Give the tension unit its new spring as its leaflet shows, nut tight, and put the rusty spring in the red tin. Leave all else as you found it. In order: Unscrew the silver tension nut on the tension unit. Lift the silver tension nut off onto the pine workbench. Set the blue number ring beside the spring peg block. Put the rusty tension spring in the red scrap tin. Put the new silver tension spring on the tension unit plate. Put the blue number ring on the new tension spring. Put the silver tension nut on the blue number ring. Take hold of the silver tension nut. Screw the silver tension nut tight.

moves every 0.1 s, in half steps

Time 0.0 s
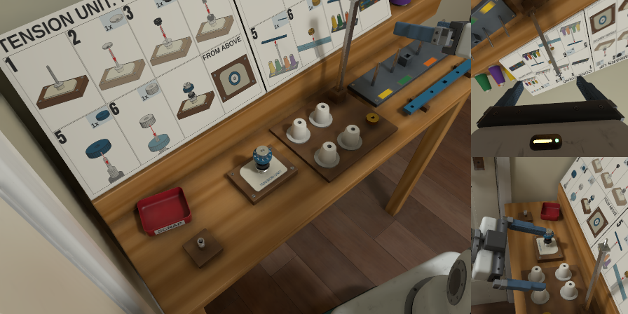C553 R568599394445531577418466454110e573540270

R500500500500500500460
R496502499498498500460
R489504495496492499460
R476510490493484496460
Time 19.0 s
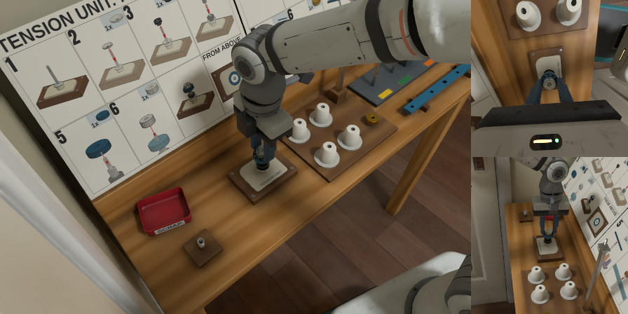C553 R499645363500600500559500419030e560541310

R500500500500612500500
R500500500502614500500
R500500500502614500500
R500498498500606500500
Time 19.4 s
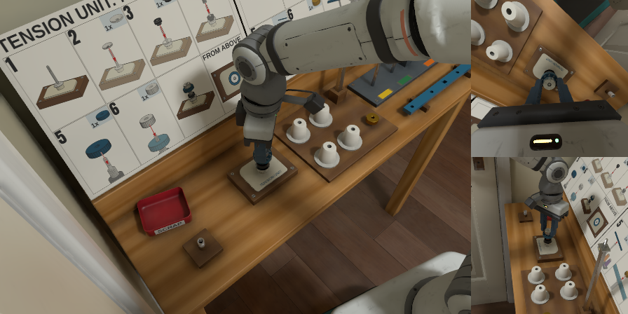C553 R499645363500600500472500404030e560541309

R500498500500568500500
hold
R500500500500504500500
hold
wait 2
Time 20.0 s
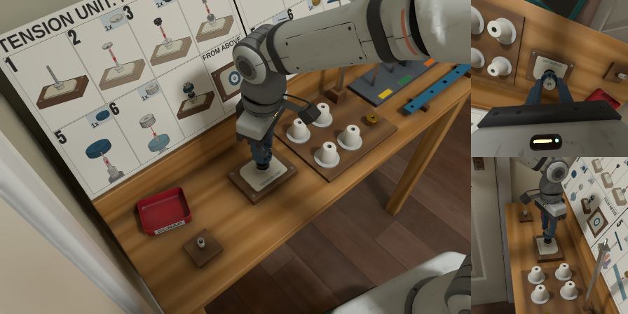C553 R499645363500600500453500412030e560541309

R500500500500488500489
R500500500500472500500
R500500500500438500500
R500500500500406500500
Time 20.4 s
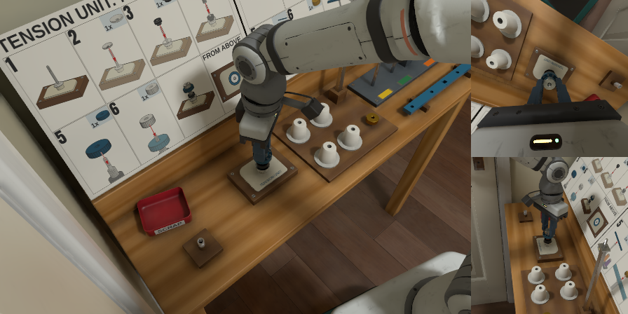C553 R499645363500600500474500404024e560541309

R500498500500390500500
R500498500500388500500
R500498500500386500493
R500498500500386500504
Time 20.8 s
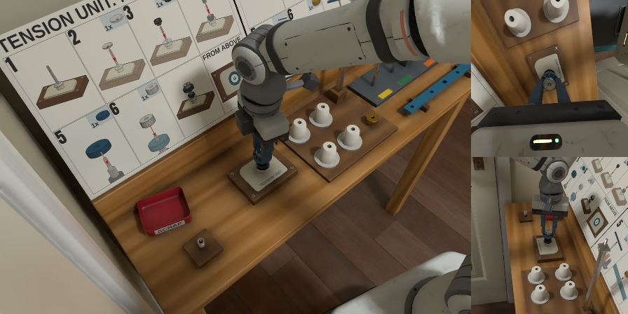C553 R499645363500600500551500414024e560541309

R500498500498386500500
R500498500498386500500
R500498500498388501500
R500498500500388502500
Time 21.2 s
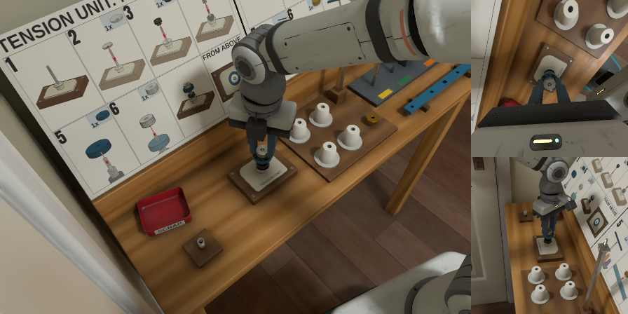C553 R499645363500600500598500478024e560541310

R500498500500386500500
R500498500500386500500
R500498500500386500500
R500498500500386500500
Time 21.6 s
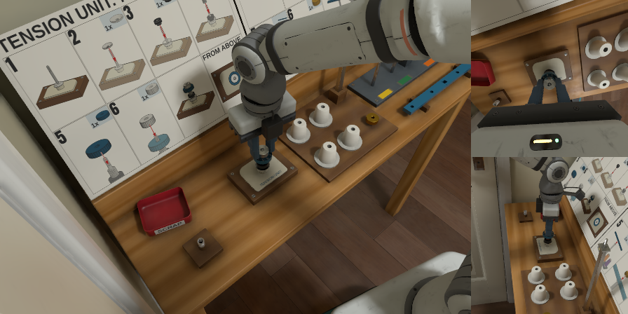C553 R499644363500600500583500556024e560541309

R500498500500386500500
R500498500500388502500
R500498500498388501500
R500498500498386500500
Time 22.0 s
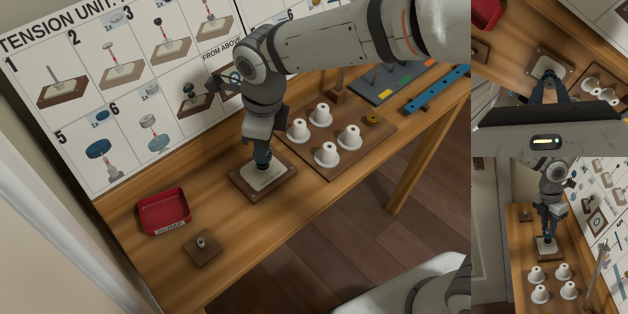C553 R499644363500600500516500599024e560541309

R500498500500386500500
R500498500500386500500
R500498500500386500500
R500498500500386502500
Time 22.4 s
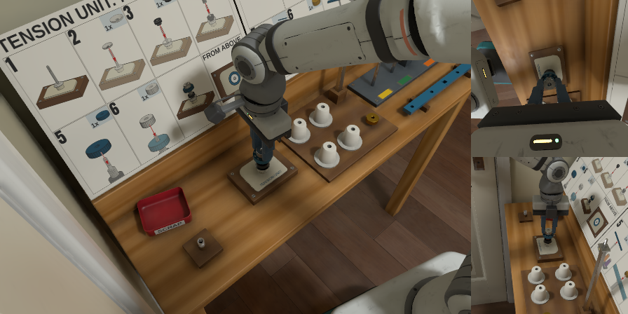C553 R499644363500600500439500579024e560541309

R500498500500388502500
R500498500500388500500
R500498500500386500500
R500498500500386500500
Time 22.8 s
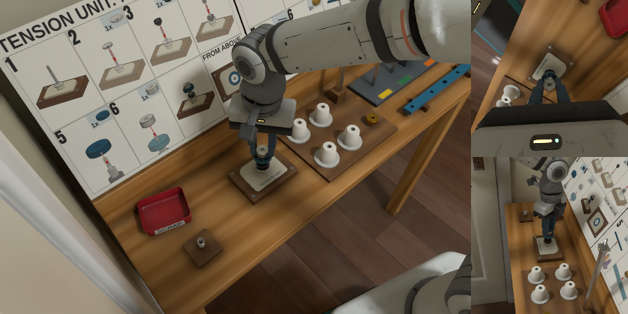C553 R499644363500600500400500510024e560541309

R500498500500386502500
R500498500500394502500
R500498500500432500500
R500498500500474500500
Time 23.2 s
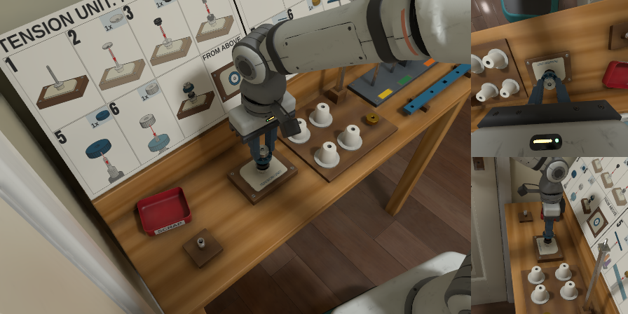C553 R499644363500600500416500446024e560541309

hold
R500498500500500500500
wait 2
R500498500500512500510
R500498500500528500507
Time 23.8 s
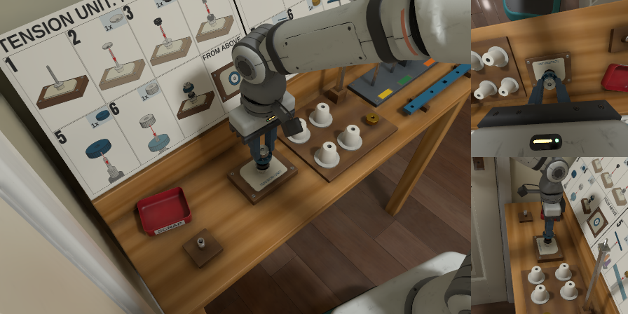C553 R499644363500600500417500445024e560541309

R500498500500562500500
R500500498500594500500
R500500498500610500500
R500500500500612500500
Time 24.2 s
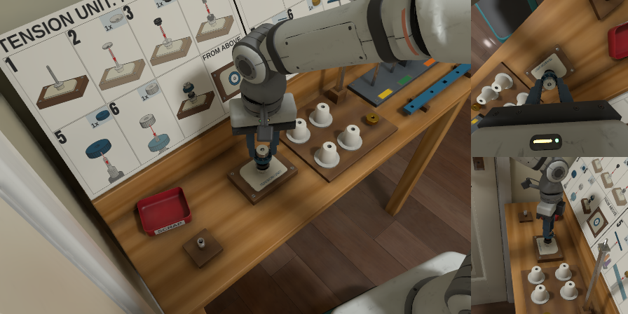C553 R499644363500600500400500500031e560541309

R500500500500614498500
R500500500500614498500
R500500500500614500500
R500500500500612500500
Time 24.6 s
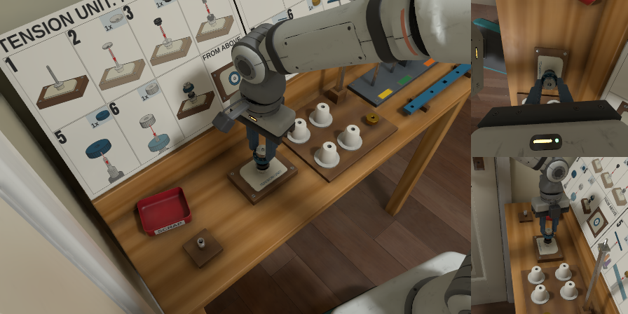C553 R499644363500600500432500573031e560541309

R500500500500612500500
R500500500500614498500
R502500500500614498500
R500500500500614500500
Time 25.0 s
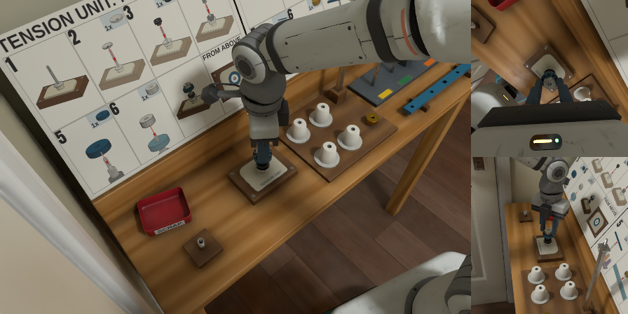C553 R499644363500600500506500600031e560541309

R500500500500614500500
R500498500500614500500
R500498500500612498500
R500500500500612498500
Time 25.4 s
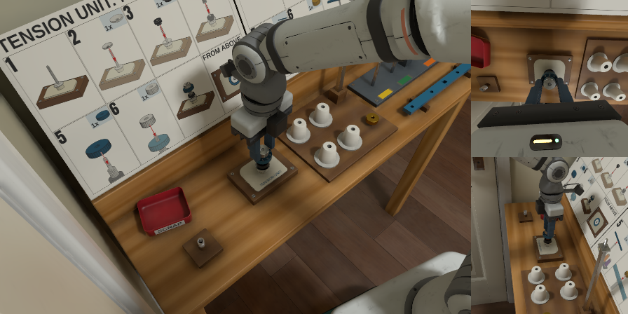C553 R499644363500600500577500564031e560541309

R500500500500614500500
R500500500502614500500
R500498498502614500500
R500500498500612500500
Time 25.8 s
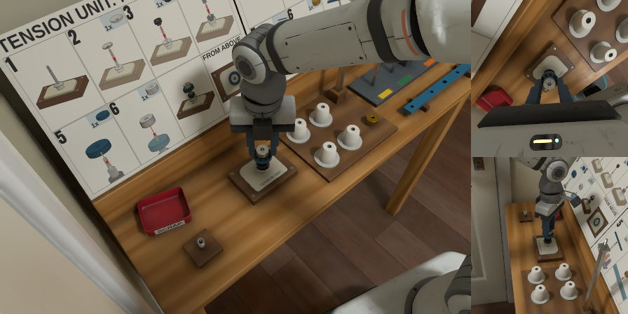C553 R499644363500600500599500487031e560541309

R500500500500612500500
R500500500500614500500
R500500500500614500500
R500500500500614500500
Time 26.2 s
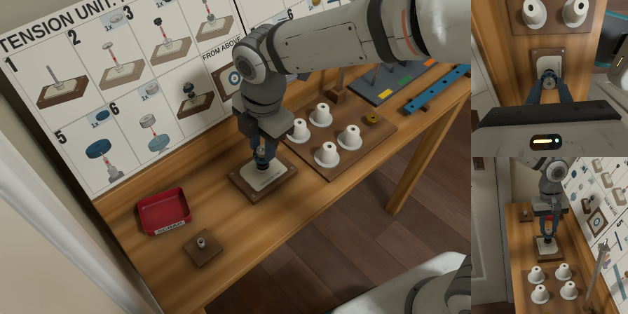C553 R499644363500600500559500419031e560541309

R500500500500614498500
R500498500500612498500
R500498500500612500500
R500500500502606500500
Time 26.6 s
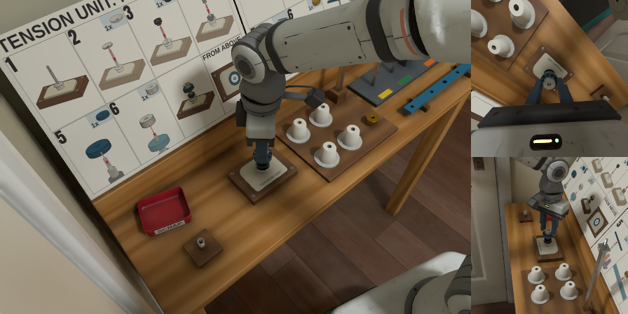C553 R499644363500600500482500402031e560541309

R500500500502568500500
R500500500500526500500
hold
hold
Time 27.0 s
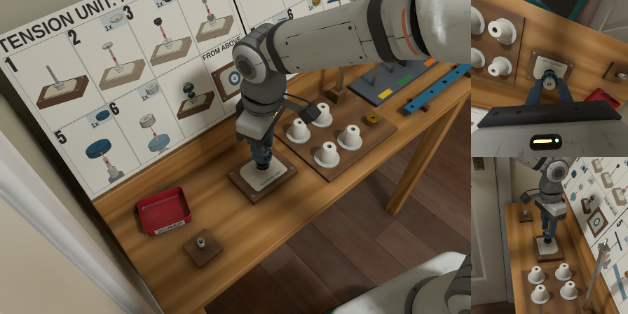C553 R499644363500600500453500412031e560541309

R500500500500500500500
hold
R500500500500498500488
R500498500500488500500
R500498500500472500500
R500498500500438500500
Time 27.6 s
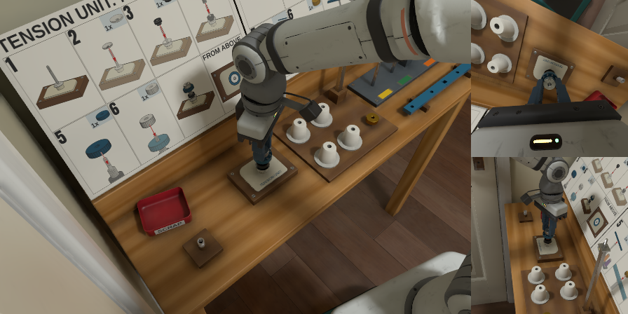C553 R499644363500600500461500408024e560541309

R500498500500406500500
R500498500500390500494
R500498500500388500500
R500498500500388502500
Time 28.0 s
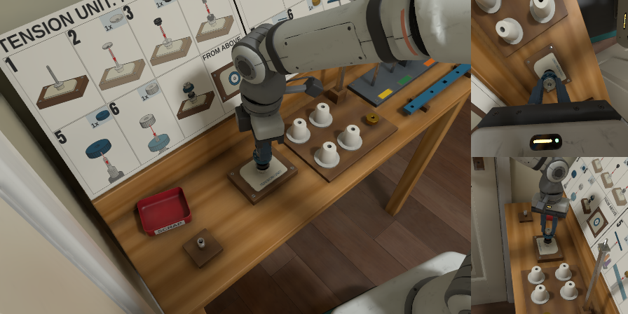C553 R499644363500600500532500405024e560541309

R500498500500386502500
R500498500500386500500
R500498500500386500500
R500498498498386500500
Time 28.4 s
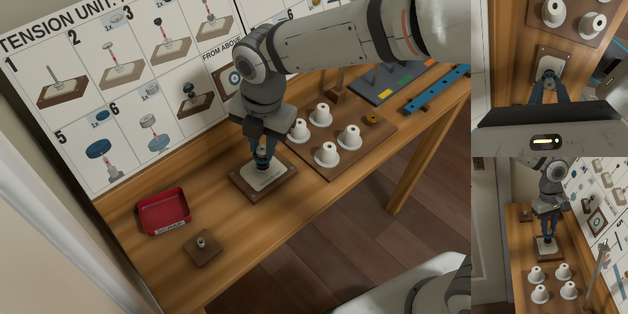C553 R499644363500600500591500459024e560541309

R500498498498386500500
R500498498500388500500
R500498498500388500500
R500498498498386500500
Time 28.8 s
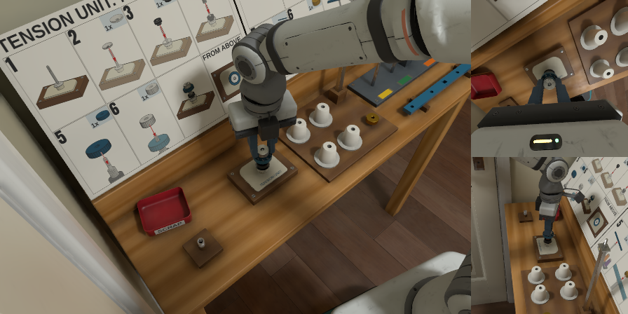C553 R499644363500600500593500538024e560541309

R500498498498386500500
R500498498498386501500
R500498500500386502500
R500498500500386500500
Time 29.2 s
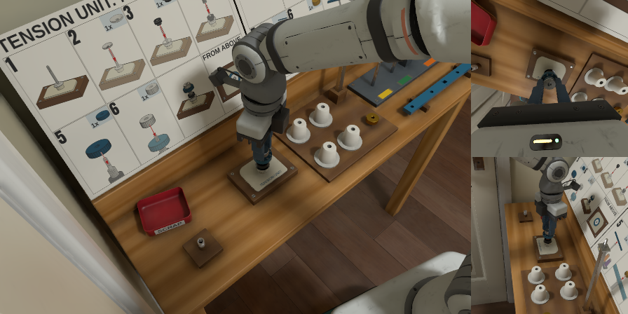C553 R499644363500600500535500594024e560541309

R500498500500386500500
R500498500500388500500
R500498500500388500500
R500498500500386500500
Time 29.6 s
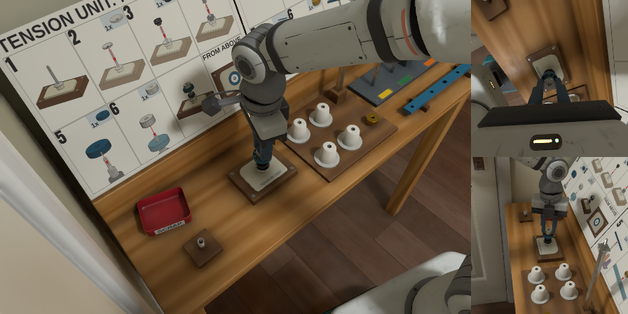C553 R499644363500600500456500590024e560541309

R500498500498386500500
R500498500498386500500
R500498500500386502500
R500498500500386502500
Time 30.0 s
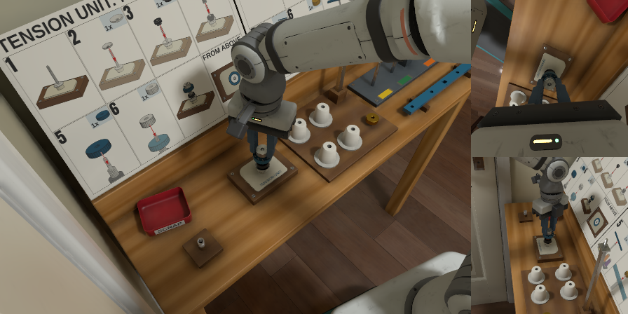C553 R499644363500600500404500529024e560541309

R500498500500388502500
R500498500500388500500
R500498500500394500500
R500498500500430500500
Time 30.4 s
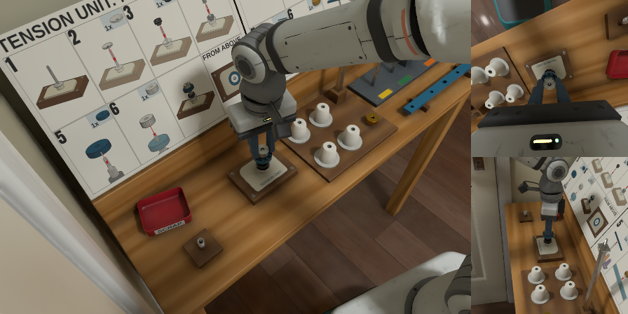C553 R499644363500600500412500452024e560541309

hold
hold
hold
R500498500500512500510
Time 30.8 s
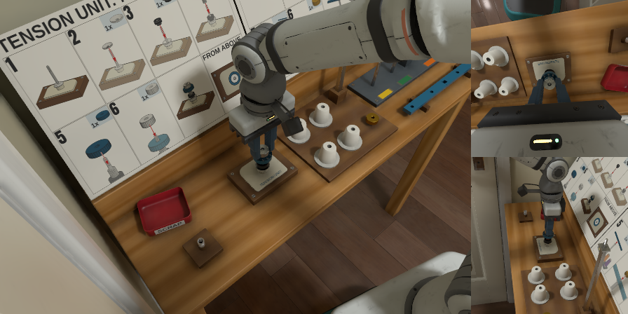C553 R499644363500600500418500442024e560541309

R500498500500528500507
R500498500500562500500
R500500498500594500500
R500500500500610500500
